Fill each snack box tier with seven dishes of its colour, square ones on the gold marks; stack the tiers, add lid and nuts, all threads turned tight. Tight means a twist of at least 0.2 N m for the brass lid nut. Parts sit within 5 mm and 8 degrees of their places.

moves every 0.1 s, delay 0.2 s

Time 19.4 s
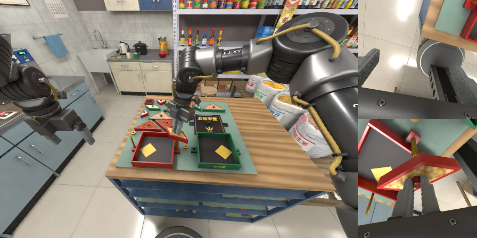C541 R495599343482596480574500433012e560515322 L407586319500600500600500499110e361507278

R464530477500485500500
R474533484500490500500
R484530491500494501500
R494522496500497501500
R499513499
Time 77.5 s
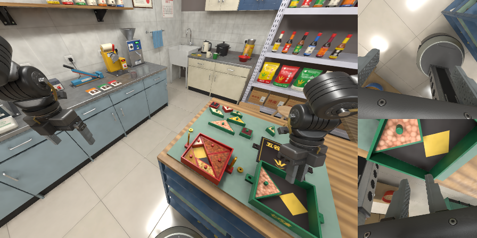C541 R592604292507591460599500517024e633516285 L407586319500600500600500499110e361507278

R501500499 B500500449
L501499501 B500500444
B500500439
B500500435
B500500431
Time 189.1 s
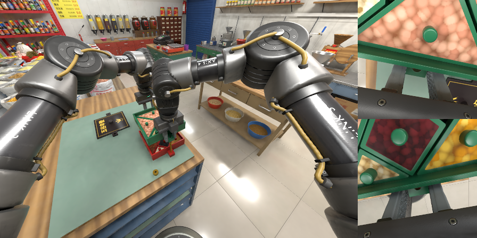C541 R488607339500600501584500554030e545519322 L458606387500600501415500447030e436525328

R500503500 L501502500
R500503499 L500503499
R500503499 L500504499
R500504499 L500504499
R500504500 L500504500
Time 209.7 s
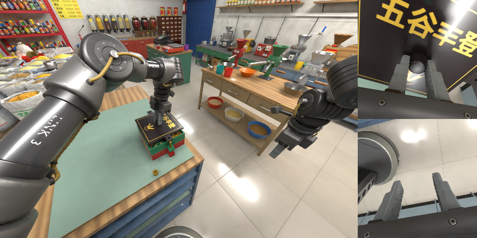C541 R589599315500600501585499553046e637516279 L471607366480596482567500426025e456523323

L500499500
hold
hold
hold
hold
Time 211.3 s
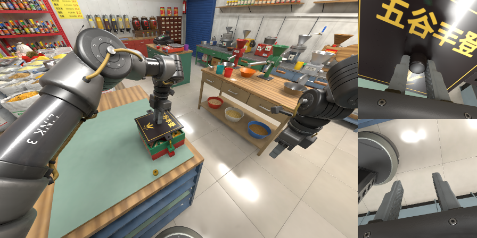C541 R589599315500600501585499553046e637516279 L471604365480596481567500426025e455521323

L500500500500499500500
L500502501
L500504501
L500504501
L500504500
L500505500
L500505499
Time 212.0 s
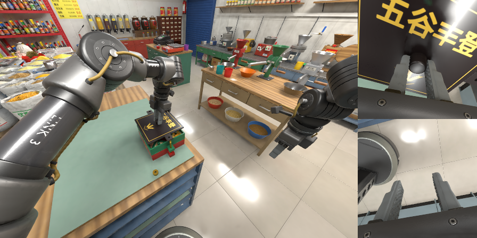C541 R589599315500600501585499553046e637516279 L471605366480596481568500427025e456522323

L500505499
L500507499
L500499500
hold
hold
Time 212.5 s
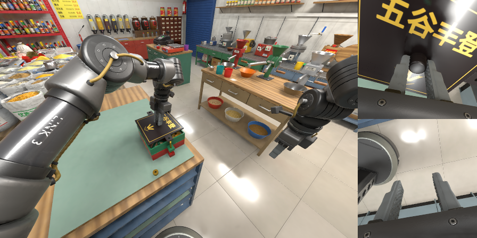C541 R589599315500600501585499553046e637516279 L471607366480596482568500427025e455524324

hold
hold
hold
L501496497
L503493495
L503491494500500501500e502489495
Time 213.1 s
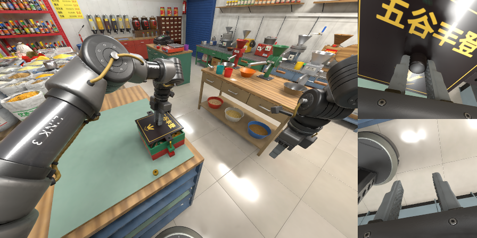C541 R589599315500600501585499553046e637516279 L471607366480596481568500427025e456524324

L503492495e504490495
L502494497e502494497
Le500498499
L500499500
hold
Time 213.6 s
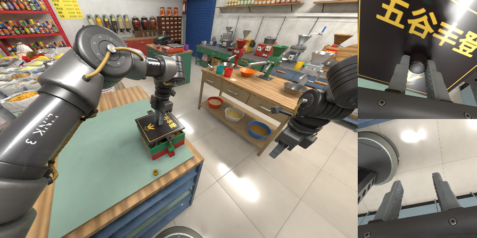C541 R589599315500600501585499553046e637516279 L472604364479596481568500427025e456520322

hold
hold
hold
L501499497
L502499494
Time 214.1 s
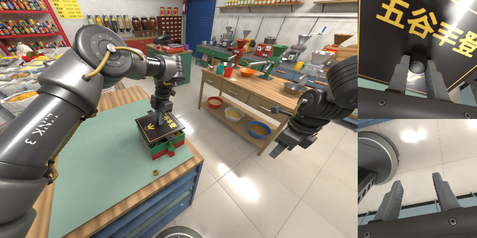C541 R589599315500600501585499553046e637516279 L472604364479596481568500427025e456520322

L502499495
hold
hold
hold
hold
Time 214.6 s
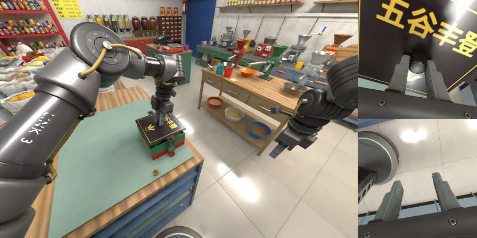C541 R589599315500600501585499553046e637516279 L473604362479596481568500427025e455519322

L498499503
L497499505
L498499504
hold
hold
hold
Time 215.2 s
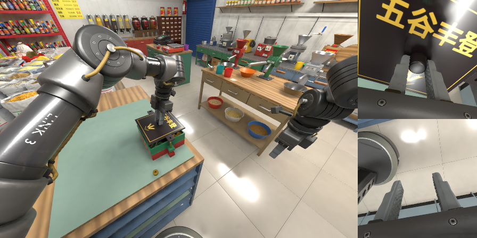C541 R589599315500600501585499553046e637516279 L472604364479596481568500427025e456520322

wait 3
L499501500
L499504500
L500505500
L500505500
L500505499
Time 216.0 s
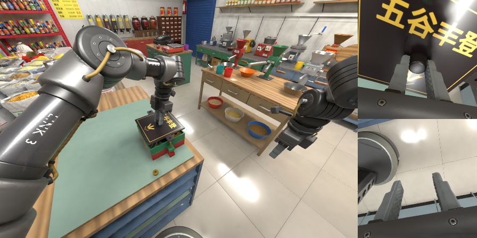C541 R589599315500600501585499553046e637516279 L472605364479596481568500427025e456520323

L500505499
L500504499500500499500
L500504500
L500505500
L500505500
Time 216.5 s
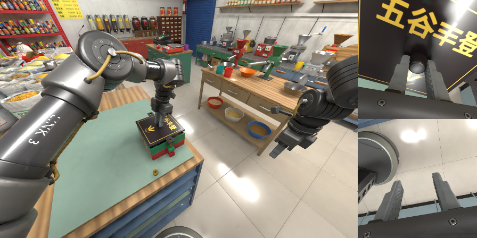C541 R589599315500600501585499553046e637516279 L472608364479596481568500427025e455522323

L500505499
L500505499
L500505500
L499505500
hold
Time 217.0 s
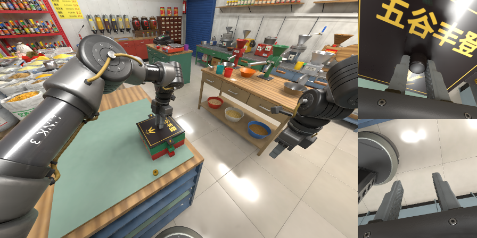C541 R589599315500600501585499553046e637516279 L472611364480596481568500427025e454524324

hold
hold
hold
L500500500500500500518
hold
hold
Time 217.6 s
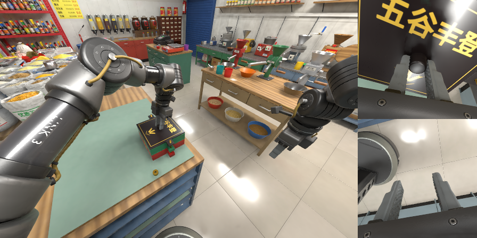C541 R589599315500600501585499553046e637516279 L472613364480596481568500426025e454525325

hold
hold
hold
L500493499500500500497
L500486499
L500481498502502499500
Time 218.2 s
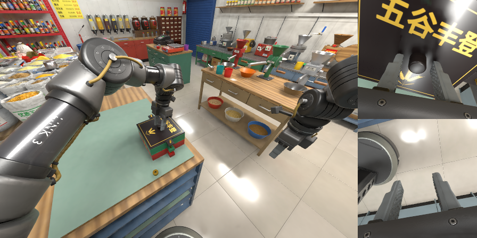C541 R589599315500600501585499553046e637516279 L472613364480596481568500427043e454525325

L500480494502505498500
L499486482502512497500e473473493
L498495470503520496500
L498499457503529495500
L498500449502535494500
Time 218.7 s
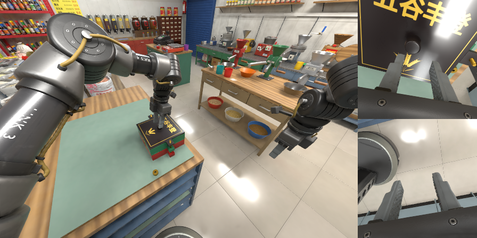C541 R589599315500600501585500553046e637516279 L472605358481597487558500418040e448516322

L499501445501537493500e464479489
L499504444500537493500e472484490
L499513445499536494500e479495495
L499524448499534494500e486507503
L500535460498527494500e493520511
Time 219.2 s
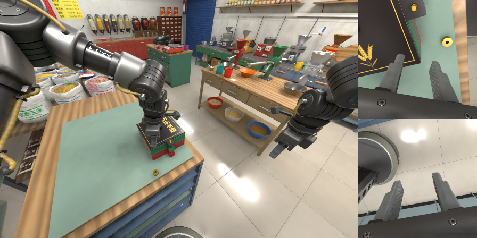C541 R589599315500600501585499553046e637516279 L471605334488599500504501400040e429505318

L500541472497519495500
L500541485497510496500
L500536494498503497500
L500526498499500498500
L500516499
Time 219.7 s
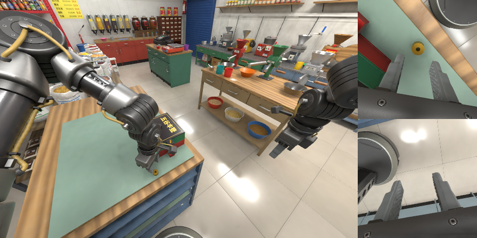C541 R589599315500600501585499553046e637516279 L471623316498600501461500408040e425515323

L500507500500500499500
hold
hold
hold
hold
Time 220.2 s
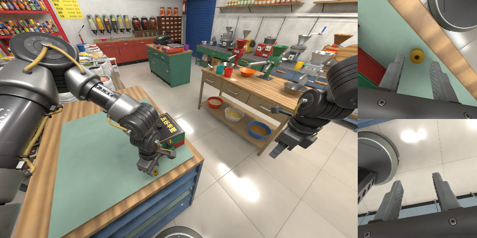C541 R589599315500600501585499553046e637516279 L471631315500600500461500408040e424523327

L500501500
L500504500
L500509500
L499512500
L499514500
L500513500e504509503
L500510500
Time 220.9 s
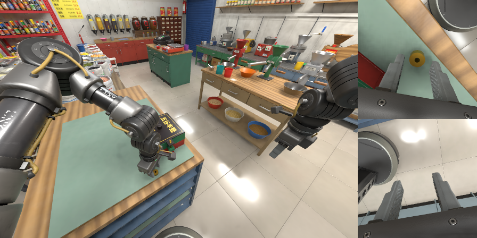C541 R589599315500600501585499553046e637516279 L471634315500600500461500408040e425526328

L500506500
hold
hold
L500500500500500500461
hold
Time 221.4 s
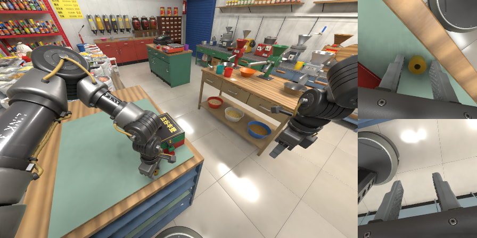C541 R589598315500600501585499553046e637516279 L471639315500600500461500408040e426529329

hold
hold
hold
hold
L499494499
L500486500
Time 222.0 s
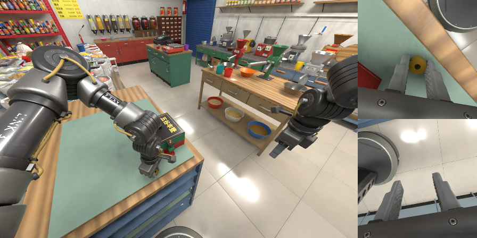C541 R589598315500600501585499553046e637516279 L471639315500600500461500408025e426529329

L501474502500498500500
L503464504500494500500
L507458511500487500500e497465486
L512456518500479500500e500465485
L516456524499471500500
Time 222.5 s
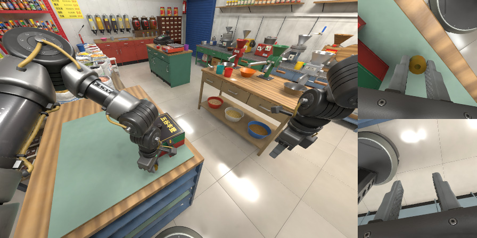C541 R589598315500600501585499553046e637516279 L472626317500600500467500405025e424521326

L518458528499467500500
L520465530500465500500
L520476529500465501500
L519487527500467500500
L516496525501471500500e517504503
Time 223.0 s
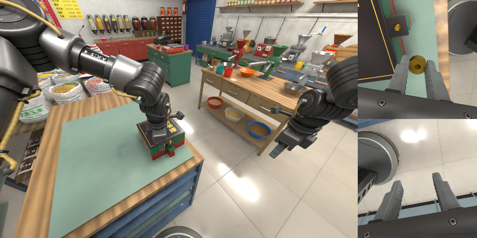C541 R589599315500600501585499553046e637516279 L480607329500600499517499401025e426507320

L511500518501479500500
L507500511500487500500
L503500505500493500500
L500500501501498500500
hold
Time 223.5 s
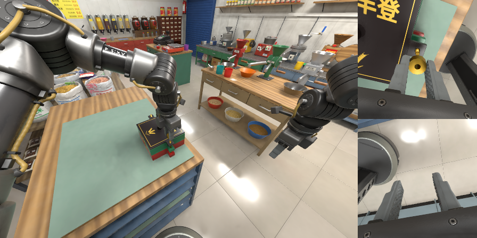C541 R589599315500600501585499553046e637516279 L488603340500600499560499420025e433509321

hold
hold
L500501500
L500503500
L500504500
L500505500
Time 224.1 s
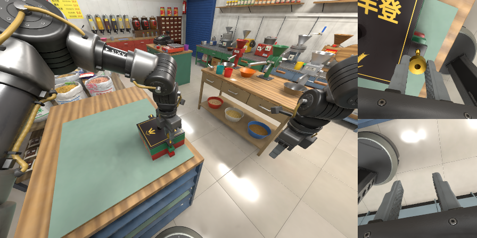C541 R589599315500600501585499553046e637516279 L488604340500600500561500421025e433509321

L500505499
L500505499
L500505500
L500505500
L500505500
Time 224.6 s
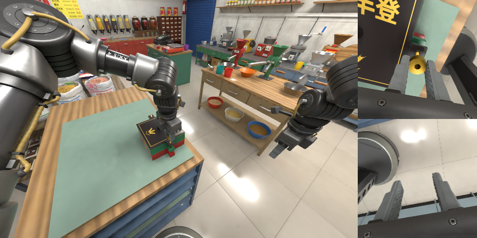C541 R589599315500600501585499553046e637516279 L488606340500600500561500420025e434511322

L500505500
L500505500
L500505500
L500505500
L500505500
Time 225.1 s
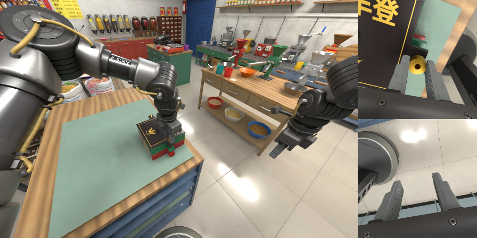C541 R589599315500600501585499553046e637516279 L488609340500600500561500420025e434513323

L500505499
L500505499
L500504500
hold
hold
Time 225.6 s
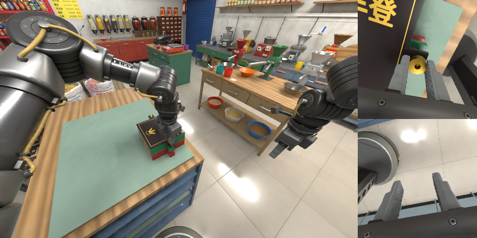C541 R589599315500600501585499553046e637516279 L488612340500600500561500420025e434515324

L500500500500500500515
hold
hold
hold
hold
hold
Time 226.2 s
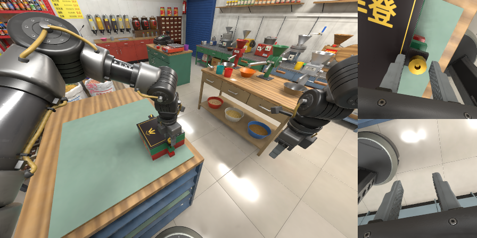C541 R589599315500600501585499553046e637516279 L488612340500600500561500420040e434516324

L500494500500500499500
L499488501
L498483503502501498500e493487493
L496482506503503497500e488486493
L488487515503506496500e480492495
L480495524503510494500
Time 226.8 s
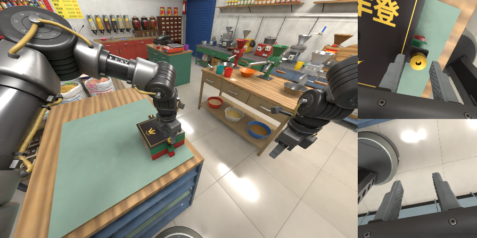C541 R589599315500600501585499553046e637516279 L488608341502600501560500420040e432512322

L473499534504514493500
L468500541504516492500
L466500542504517491500
L465499542504518490500e466510497
L466499542504518490500e473510498
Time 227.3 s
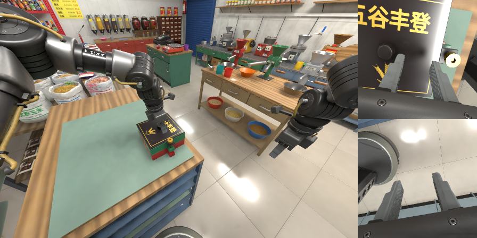C541 R589598315500600501585499553046e637516279 L477604355513599505543499410040e417512321

L467499542504518490500e479516501
L466503542503518490500e486524506
L466509540502518490500e496530511
L469517538501516490500e507536515
L473526533500514491500e517539517
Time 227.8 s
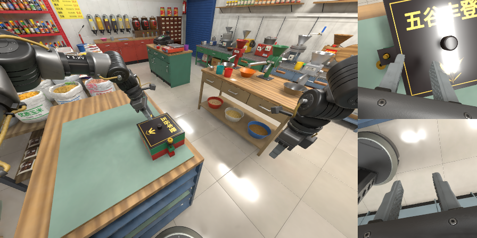C541 R589599315500600501585499553046e637516279 L461604376531595504514499401040e404521322

L481534524500511492500
L489538516500507493500
L495537507500503494500
L498531502500501495500
L500521500501500497500
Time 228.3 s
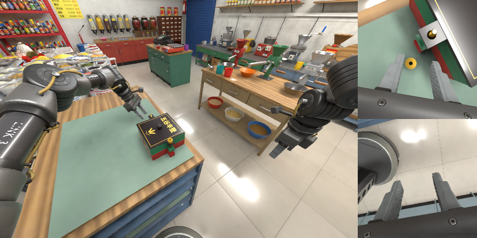C541 R589599315500600501585499553046e637516279 L446619393548588493487499401040e411542329

L501513500
L501506500500499499500
hold
L500500500500500500500
hold
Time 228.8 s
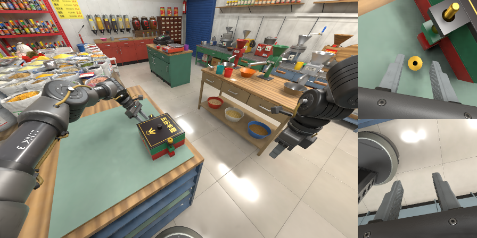C541 R589599315500600501585499553046e637516279 L446629394552585493486500401040e412551330

hold
hold
L501502499
L500504500
L500509500
L500512500
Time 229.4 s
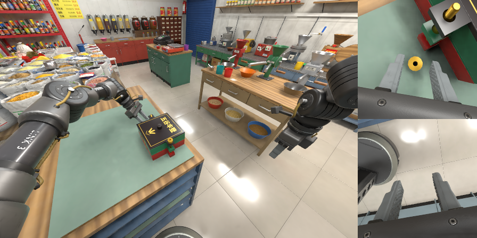C541 R589599315500600501585499553046e637516279 L446630394552585493486500401040e411551330

L500514500
L500513500
L500510500
L500505500
L500503500
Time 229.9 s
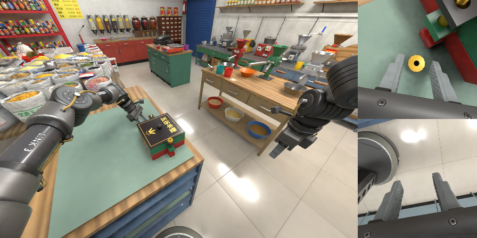C541 R589599315500600501585499553046e637516279 L446635394552585492486500401040e413556331

hold
hold
L500499500500500500461
hold
hold
hold
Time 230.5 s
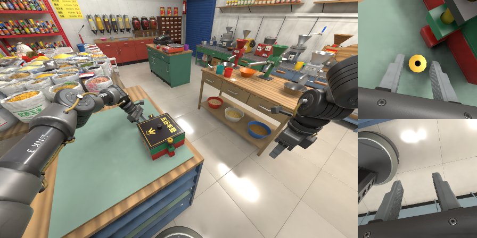C541 R589599315500600501585499553046e637516279 L446638394552585493486500401040e413558331

hold
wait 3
L500495499
L500488499
L499477500
L499468500
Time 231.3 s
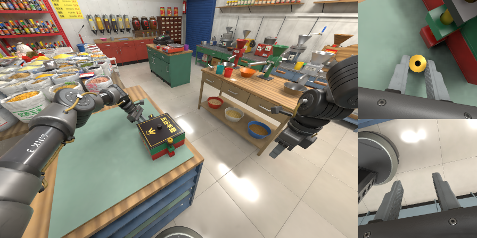C541 R589599315500600501585499553046e637516279 L446637394552585492486500401025e413557331

L500461500
L502459499
L506459497
L511459494
L519463491
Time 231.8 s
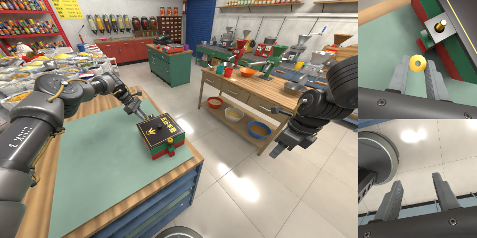C541 R589599315500600501585499553046e637516279 L446622394552585493486500401025e411545329

L525470488
L522480490
L515489493
L507496497
hold
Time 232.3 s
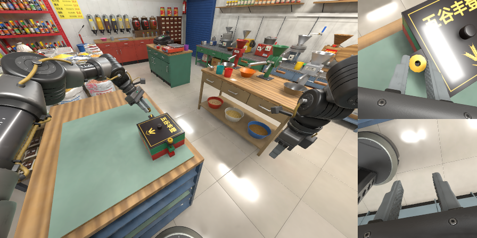C541 R589599315500600501585499553046e637516279 L456603389552585493486500401025e409532327

hold
hold
hold
L500501500
L500503500
L500505500
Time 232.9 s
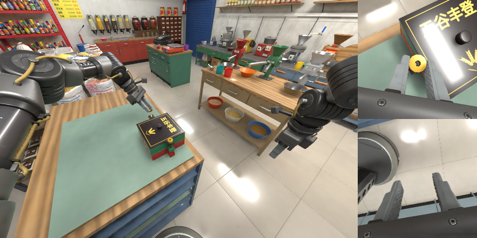C541 R589599315500600501585499553046e637516279 L458602388552585492486500401025e409531327

L500505500
L500505499
L500504499
L500505500
L500505500
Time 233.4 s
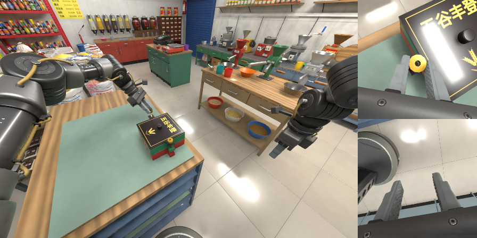C541 R589599315500600501585499553046e637516279 L458605388552585493486500401025e409532327

L500505500
L500505500
L500505500
L500505499
L500505500
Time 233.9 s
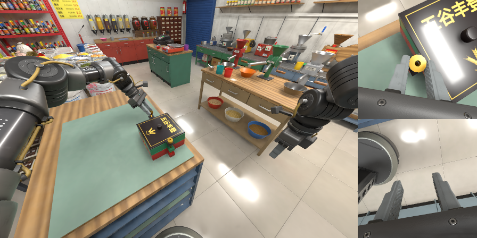C541 R589599315500600501585499553046e637516279 L458607388552585492486500401025e409534327

L499505500
L500505500
L500505500
L500504499
hold
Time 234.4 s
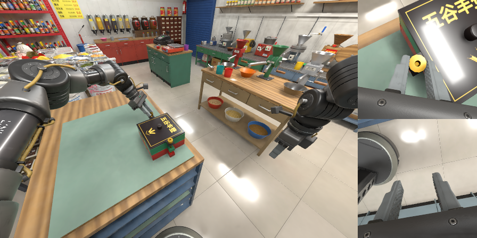C541 R589599315500600501585499553046e637516279 L458610389552585492486500401025e409536328

hold
R497500500500495500493 L500500499500500500515
R493500501500489500500 L500501500500499501500
R487499503499480500500 L500501500500494505500
R482499504499472500500 L500502501500486511500e499488497
